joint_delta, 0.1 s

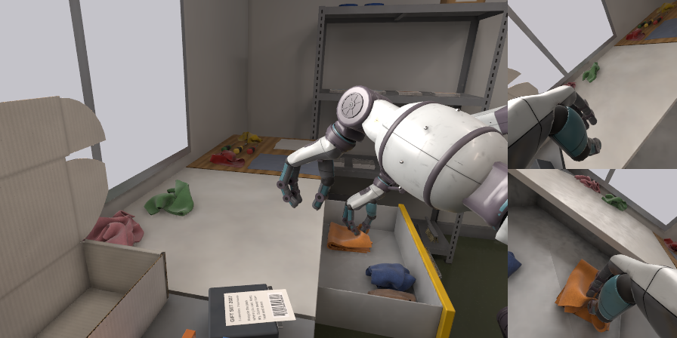R joints 81 57 -74 122 32 -69 66, 632 -186 713, -7 1 -100, 100 7 -7, 2, tips 18 49 152, 30 70 154, 5 72 155. L joints 101 48 -61 104 60 -75 34, 807 182 966, -1 0 -100, -95 30 0, 29, tips 21 -33 153, 30 -83 154, 6 -83 154. Torso joints 374. Base. Camera 770 897 1273, 22 -93 -31, -97 -23 1

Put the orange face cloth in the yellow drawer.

R498501500503497500502512t504490502i500506501m500504500 L500500500500500500500501t500500500i500500500m500500500 B500500500
